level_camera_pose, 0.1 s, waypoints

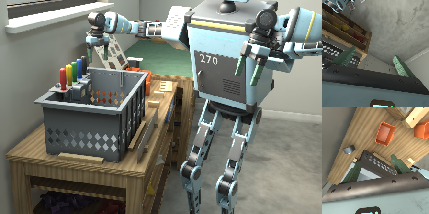R -314 435 1814, 3 100 -2, 76 -1 65, 86. L 320 321 1177, -20 98 -5, 23 0 -97, 110. Base. Camera 703, 2 36 93, 100 -5 0
R422609703503600498576499565086 L580580544480598495523500403110 B500500500

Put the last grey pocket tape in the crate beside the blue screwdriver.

R414628713504600496580499560086 L580580544480598495524500403110
